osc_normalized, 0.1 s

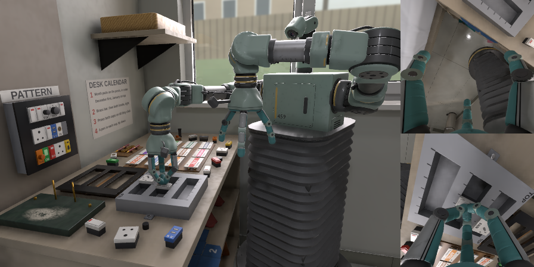R 614 -156 67, 1 0 -100, 49 -87 0, 0, tips 0 -5 146, 5 3 146, -5 3 146. L 488 57 199, 0 0 -100, 0 -100 0, 142, tips 0 82 147, 71 -41 147, -71 -41 147. Base. Camera 1047 459 398, -68 -70 -24, -71 70 -3

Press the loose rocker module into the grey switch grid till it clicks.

[0.000, 0.000, 0.025, 0.000, 0.000, 0.000, 0.11, 0.000, 0.000, 0.000, 0.000, 0.000, 0.000, 0.000, 0.000, 0.000, 0.000, 0.000, 0.000, 0.000, 0.000, 0.000, -1.00, 0.000, 0.000, 0.000, 0.000, 0.000, 0.000, 0.000, 0.000, 0.000, 0.000, 0.000, 0.000]
